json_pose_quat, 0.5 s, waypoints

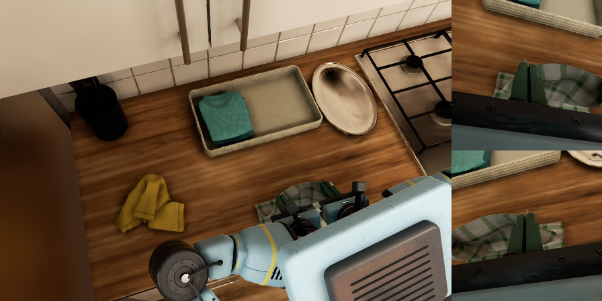R 473 -79 1033, 80 -1 -60, -1 -100 1, 2. L 472 51 1032, 80 0 -60, 0 -100 0, 2. Base. Camera 253 279 1944, 40 -13 -91, -29 -96 1
{"right": {"position": [0.473, -0.079, 1.033], "rotation": [0.004, 0.894, -0.001, 0.448], "gripper": 0.002}, "left": {"position": [0.472, 0.051, 1.032], "rotation": [0.001, 0.893, 0.001, 0.449], "gripper": 0.002}, "base": [0.000, 0.000, 0.000]}

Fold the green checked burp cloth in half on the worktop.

{"right": {"position": [0.443, -0.079, 0.997], "rotation": [0.005, 0.892, -0.001, 0.453], "gripper": 0.001}, "left": {"position": [0.443, 0.051, 0.997], "rotation": [0.002, 0.892, 0.001, 0.451], "gripper": 0.000}}
